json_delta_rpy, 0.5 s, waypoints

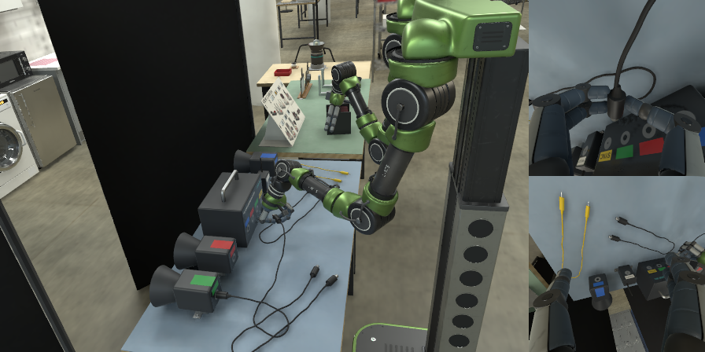R 361 -471 287, 24 27 -93, -8 96 26, 126, tips 0 -75 146, 12 74 147, -12 74 147. L 513 -61 75, 1 -24 -97, 79 60 -13, 15, tips 0 15 127, 12 -17 129, -12 -16 130. Base. Camera 165 1146 983, 26 -83 -49, -96 -24 -10

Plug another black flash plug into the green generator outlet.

{"right": {"position": {"x": -0.6, "y": 0.4, "z": 0.3}, "index": {"index_x": 0.0, "index_y": -0.1, "index_z": 0.0}, "middle": {"middle_x": 0.0, "middle_y": -0.1, "middle_z": 0.0}}, "left": {"position": {"x": 27.3, "y": -84.8, "z": -7.7}, "rotation": {"roll": -7.8, "pitch": 10.5, "yaw": 42.1}, "grip": 0.00, "thumb": {"thumb_x": 0.0, "thumb_y": -20.0, "thumb_z": -13.0}, "index": {"index_x": 0.0, "index_y": 17.5, "index_z": -10.0}, "middle": {"middle_x": 0.0, "middle_y": 18.3, "middle_z": -10.8}}, "base": {"forward": -0.1, "left": 0.0, "turn_left": 0.0}}
